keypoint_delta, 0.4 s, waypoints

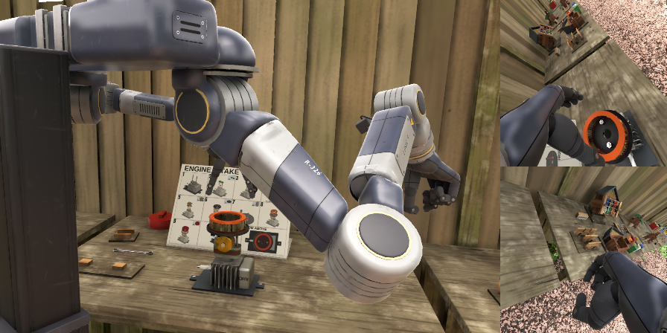R 341 222 735, 0 100 0, 86 0 51, 11, tips 17 29 107, 18 66 108, 6 44 74, -10 40 66, -21 39 59. L -44 265 1031, -1 100 2, -100 -1 6, 96, tips 15 12 123, 21 -106 124, 4 -106 125, -13 -107 122, -28 -105 102. Base. Camera 533, 1 18 98, 100 -3 0

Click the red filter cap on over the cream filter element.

R499499497495500497503500502t499500500i500500500m500500500r500500500l501500499 L499499497t500500500i500500500m500500499r500500500l500500500 B533511497
